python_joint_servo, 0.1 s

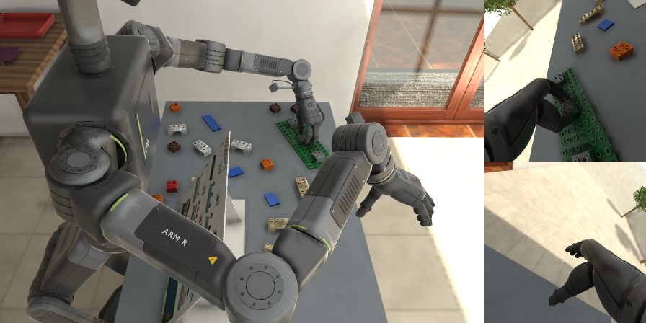R joints 83 37 -75 96 -126 81 -123, 566 -147 1047, 0 0 -100, 100 0 0, 96, tips 15 -12 123, 21 106 124, 4 106 125, -13 107 122, -28 104 102. L joints 43 50 -46 53 103 -68 -84, 491 404 786, 0 -1 -100, -40 92 -1, 26, tips 14 -28 123, 23 -68 125, 6 -69 125, -10 -43 56, -22 -42 51. Torso joints 335. Base. Camera 258 -676 1688, 1 73 -69, 100 -1 0
right.servo_j([1.455, 0.639, -1.306, 1.672, -2.202, 1.411, -2.144])
right.gripper.move(0.096)
right.move_thumb(0.015, -0.012, 0.123)
right.move_index(0.021, 0.106, 0.124)
right.move_middle(0.004, 0.106, 0.125)
right.move_ring(-0.013, 0.107, 0.122)
right.move_little(-0.028, 0.104, 0.102)
left.servo_j([0.748, 0.870, -0.795, 0.934, 1.794, -1.189, -1.461])
left.gripper.move(0.026)
left.move_thumb(0.014, -0.028, 0.123)
left.move_index(0.023, -0.068, 0.125)
left.move_middle(0.006, -0.069, 0.125)
left.move_ring(-0.010, -0.043, 0.056)
left.move_little(-0.022, -0.042, 0.051)
torso.move(0.335)
base.move(0.000, 0.000, 0.000)

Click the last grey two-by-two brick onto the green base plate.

right.servo_j([1.457, 0.637, -1.306, 1.669, -2.201, 1.412, -2.145])
left.servo_j([0.745, 0.856, -0.798, 0.908, 1.790, -1.185, -1.476])
left.gripper.move(0.011)
left.move_thumb(0.018, -0.055, 0.113)
left.move_index(0.022, -0.054, 0.121)
left.move_middle(0.006, -0.057, 0.120)
left.move_ring(-0.010, -0.044, 0.056)
left.move_little(-0.021, -0.041, 0.052)
